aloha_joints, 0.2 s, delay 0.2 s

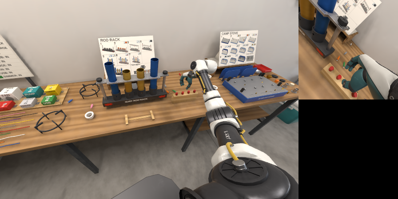R joints 41 48 65 50 -75 -19, 542 -588 152, 0 0 -100, 100 0 0, 34, tips 15 23 124, 24 71 125, 7 71 125, -10 40 65, -21 39 59. Torso joints 344. Base. Head -28 42. Camera 85 -46 649, 63 -34 -70, -47 -88 1
[0.711, 0.835, 1.143, 0.872, -1.315, -0.326, 0.35, 0.015, 0.023, 0.124, 0.024, 0.071, 0.125, 0.007, 0.071, 0.125, -0.010, 0.040, 0.065, -0.021, 0.039, 0.059, 0.344, 0.000, 0.000, 0.000, -0.487, 0.733]

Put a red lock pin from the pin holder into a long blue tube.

[0.687, 0.821, 1.120, 0.870, -1.273, -0.341, 0.36, 0.015, 0.022, 0.124, 0.023, 0.072, 0.125, 0.007, 0.072, 0.125, -0.010, 0.040, 0.066, -0.021, 0.039, 0.060, 0.344, 0.000, 0.000, 0.000, -0.486, 0.733]
